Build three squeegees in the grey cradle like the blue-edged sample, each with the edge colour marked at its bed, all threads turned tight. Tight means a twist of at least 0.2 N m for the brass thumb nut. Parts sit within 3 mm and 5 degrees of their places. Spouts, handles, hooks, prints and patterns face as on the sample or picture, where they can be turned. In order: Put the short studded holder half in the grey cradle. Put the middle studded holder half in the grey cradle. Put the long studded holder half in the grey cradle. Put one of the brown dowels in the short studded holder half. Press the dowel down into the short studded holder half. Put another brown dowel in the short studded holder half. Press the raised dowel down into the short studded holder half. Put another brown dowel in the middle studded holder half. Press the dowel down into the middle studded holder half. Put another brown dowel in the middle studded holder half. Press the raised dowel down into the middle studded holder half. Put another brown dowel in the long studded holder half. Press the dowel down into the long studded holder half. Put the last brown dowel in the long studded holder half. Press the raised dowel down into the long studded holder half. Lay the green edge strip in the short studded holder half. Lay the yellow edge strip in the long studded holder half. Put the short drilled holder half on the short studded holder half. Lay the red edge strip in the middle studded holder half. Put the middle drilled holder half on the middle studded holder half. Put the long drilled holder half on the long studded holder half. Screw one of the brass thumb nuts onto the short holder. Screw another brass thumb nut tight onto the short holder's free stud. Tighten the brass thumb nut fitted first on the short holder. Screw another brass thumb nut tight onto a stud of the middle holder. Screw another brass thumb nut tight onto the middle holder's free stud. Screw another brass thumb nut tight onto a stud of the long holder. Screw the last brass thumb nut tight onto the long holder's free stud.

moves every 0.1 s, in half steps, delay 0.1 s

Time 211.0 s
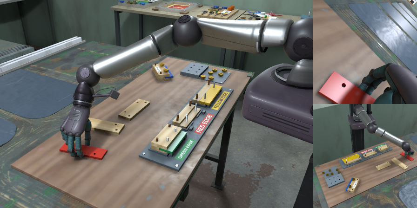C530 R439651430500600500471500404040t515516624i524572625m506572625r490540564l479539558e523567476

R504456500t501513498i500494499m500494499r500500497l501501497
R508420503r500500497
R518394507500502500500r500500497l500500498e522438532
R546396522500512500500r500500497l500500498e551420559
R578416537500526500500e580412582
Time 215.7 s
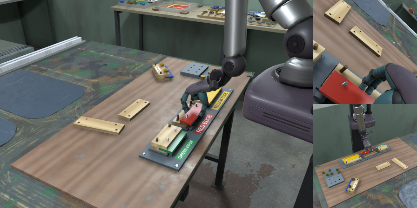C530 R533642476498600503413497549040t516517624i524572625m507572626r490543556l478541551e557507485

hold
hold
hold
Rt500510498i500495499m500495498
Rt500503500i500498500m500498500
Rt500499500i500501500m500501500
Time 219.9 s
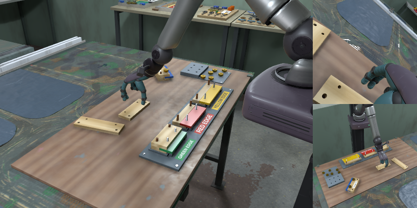C530 R477643496500600500413500549067t515506624i524588626m506588626r490540566l479539560e538510472

R503548501
R503528501
hold
hold
hold
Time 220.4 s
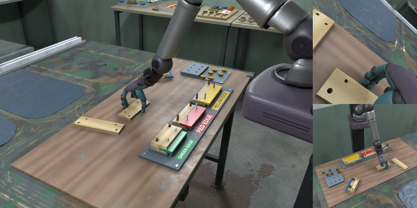C530 R477651496500600500413500549066t515506624i524588626m506587626r490540566l479539560e535518475

Rt500506501i500496500m500495500
hold
Ri500496500
Rt499503500i500496500m500495500
Ri500495500m500495500
Rt500502500i500495500m500495500
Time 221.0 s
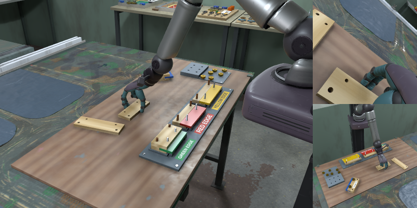C530 R476651496500600500413500549057t515511625i524583626m506583626r490540566l479539560e535518475

Rt500498500i499500500m500495500
Ri500501500m500495500
Rt500507499i500496499m500497499l500500499
Rt501516498i500492499m500495498r500500497l500500497
R502496499t501523497i499489499m500492498l501500497
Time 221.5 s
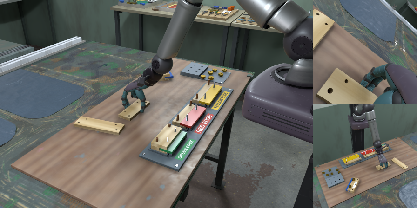C530 R477651496500600500413500549053t515512625i524579625m506579625r490540566l479539559e535518475

R502478499t501520497m500491498r500500497
R502456499t501521497i499488499m500489498r500500497l501501497
R507420497
R517396493500506500500i499488498r500500497l500500498
R532402489500530500500r500500497l500500498
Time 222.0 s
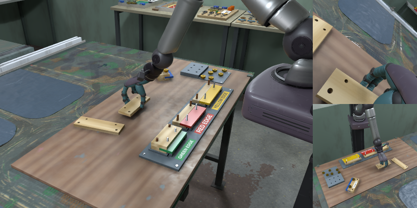C530 R477643496500600500413500549051t515513625i524579626m506579625r491540561l479540555e537513473

R547424483500558500500
R551454481500574500500
R545472483502576499500m500490498r499501498l500501498
R540484487502574499500
R537492489502570499500
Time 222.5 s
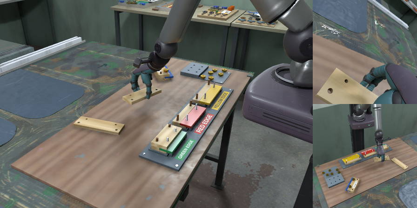C530 R485632493501600499438501579051t515513625i524578625m506579625r490540558l479540552e533501447

R533494491503568501500t502521497r500502499l500501499
R528492490503568501500
R526490489503568503500e458662277
R530488488503578503500e477686301
R541490485503592501500e494690342
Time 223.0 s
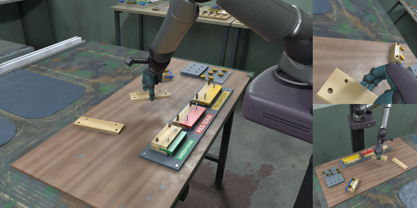C530 R492632491500600499481501598051t515513625i524578625m506579625r490542556l478541551e520519404

R551492483502606499500
R554494479504614498500
R559496480504618498500
R559498482501618497500
R561498481499618498500e477546538
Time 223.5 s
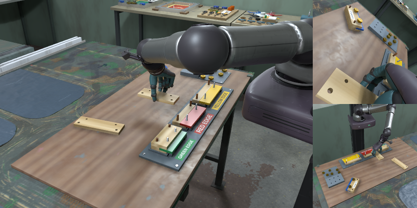C530 R502631487499600500552501585051t515513625i524578625m506579625r490542556l478541551e520550383

R561500481499618498500e471532555
R561500481499618498500e470520563
R561500479499618498500e468508574
R561500481497618499500e469498580
R561500481497618499500e472492579
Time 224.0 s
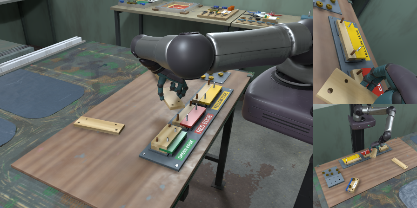C530 R513630483499600501598500521051t515513625i524578625m506579625r490542556l478541551e515557391

R565504479498610501500e477488575
R570510475498598501500e484492559
R564520477498572501500
R551526481497542499500
R532524489
